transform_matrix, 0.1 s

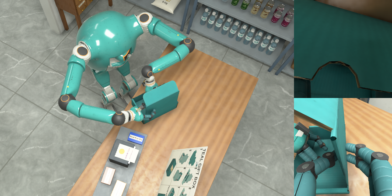R 590 -70 144, 7 87 -48, 100 -9 -1, 5, tips 0 -11 143, 12 11 145, -12 12 145. L 519 15 23, 48 -4 -88, -8 99 -9, 43, tips 0 31 146, 12 -29 147, -12 -29 147. Base. Camera 1065 -498 1572, -35 28 -89, 57 82 4
right matrix: 0.047 0.996 0.071 0.590 0.482 -0.085 0.872 -0.070 0.875 -0.007 -0.484 0.144; gripper: 0.005; thumb: 0.000 -0.011 0.143; index: 0.012 0.011 0.145; middle: -0.012 0.012 0.145
left matrix: -0.875 -0.080 0.478 0.519 -0.111 0.993 -0.037 0.015 -0.472 -0.085 -0.878 0.023; gripper: 0.043; thumb: 0.000 0.031 0.146; index: 0.012 -0.029 0.147; middle: -0.012 -0.029 0.147
base: 0.000 0.000 0.000

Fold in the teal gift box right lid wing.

right matrix: 0.048 0.997 0.067 0.588 0.481 -0.082 0.873 -0.069 0.876 -0.010 -0.483 0.142; gripper: 0.003
left matrix: -0.882 -0.076 0.466 0.519 -0.111 0.993 -0.048 0.016 -0.459 -0.094 -0.884 0.011; gripper: 0.047; thumb: 0.000 0.033 0.147; index: 0.012 -0.034 0.147; middle: -0.012 -0.029 0.146
